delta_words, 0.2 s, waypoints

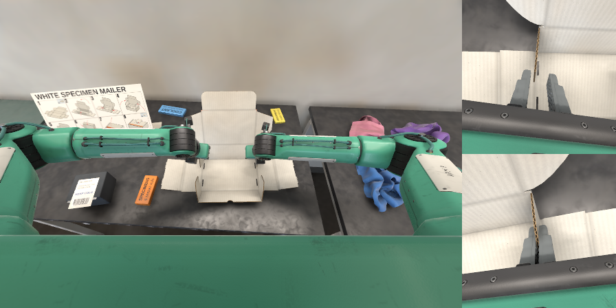R 112 638 432, 1 90 44, 100 -1 -1, 2. L -128 582 398, 4 91 41, 99 1 -13, 24. Base. Head 0 55. Camera 1498, 0 82 57, 100 0 0

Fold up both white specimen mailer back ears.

R right 1 down 5 tipaway 0 close 2 L left 4 up 9 near 14 tipnear 5 cw 17 tipleft 1 open 40 B500500500 E500500
